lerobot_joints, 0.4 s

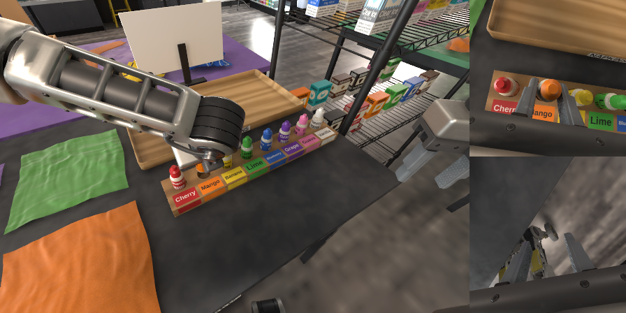R joints 113 93 -95 137 -78 103 -115, 266 -338 167, 0 0 -100, -35 -94 0, 49. L joints 103 9 -110 113 -115 88 -55, 428 23 96, 55 19 -82, 32 -95 0, 29. Torso joints 356. Base. Head -8 48. Camera 118 -11 427, 66 -9 -74, -14 -99 0
{"right_j1.pos": 112.7, "right_j2.pos": 93.4, "right_j3.pos": -95.3, "right_j4.pos": 136.7, "right_j5.pos": -78.3, "right_j6.pos": 102.7, "right_j7.pos": -115.2, "right_grip.pos": 45, "left_j1.pos": 103.1, "left_j2.pos": 9.3, "left_j3.pos": -110.3, "left_j4.pos": 112.6, "left_j5.pos": -114.9, "left_j6.pos": 87.7, "left_j7.pos": -54.9, "left_grip.pos": 26, "t1.pos": 355.6, "forward.pos": 0.0, "left.pos": 0.0, "turn_left.pos": 0.0, "pan.pos": -7.9, "tilt.pos": 48.0}

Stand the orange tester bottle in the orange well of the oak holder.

{"right_j1.pos": 112.7, "right_j2.pos": 93.5, "right_j3.pos": -95.3, "right_j4.pos": 136.7, "right_j5.pos": -78.3, "right_j6.pos": 102.6, "right_j7.pos": -115.2, "right_grip.pos": 45, "left_j1.pos": 101.7, "left_j2.pos": 8.9, "left_j3.pos": -111.7, "left_j4.pos": 112.2, "left_j5.pos": -116.6, "left_j6.pos": 87.0, "left_j7.pos": -54.0, "left_grip.pos": 21, "t1.pos": 355.7, "forward.pos": 0.0, "left.pos": 0.0, "turn_left.pos": 0.0, "pan.pos": -8.1, "tilt.pos": 47.9}
